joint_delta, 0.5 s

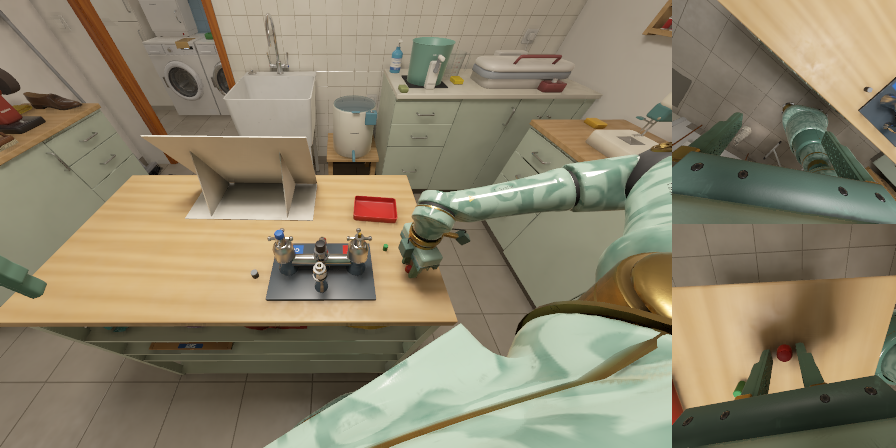R joints 86 78 -114 126 -134 76 -42, 320 -353 16, 0 0 -100, -96 28 0, 33. L joints 102 63 -77 114 150 -133 102, 413 303 281, 0 0 -100, 0 -100 0, 110. Torso joints 354. Base. Head -27 48. Camera 130 -36 539, 59 -30 -75, -45 -89 0

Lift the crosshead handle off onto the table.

R559538545556522605473500
